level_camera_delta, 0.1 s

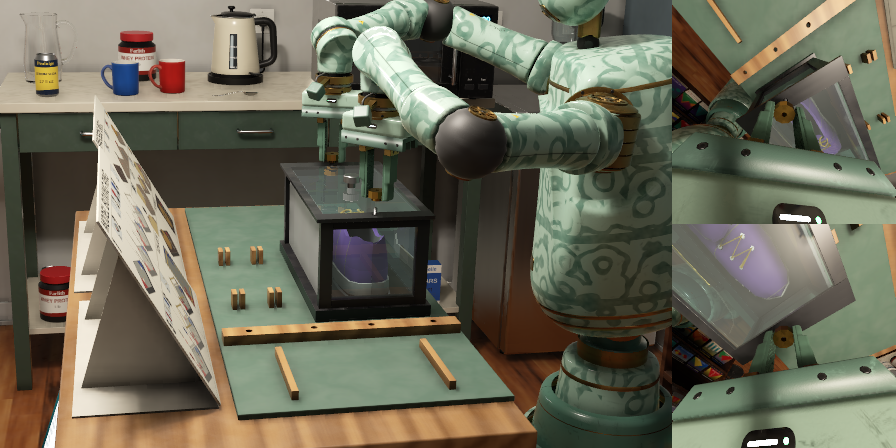R 6 450 1941, 0 100 0, -99 0 17, 25. L 77 428 1607, 0 100 -1, -83 1 56, 27. Base. Camera 647, 1 29 96, 100 -3 0

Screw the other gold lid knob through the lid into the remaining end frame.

R500500500500500500490 L500504500500500500473 B500500500
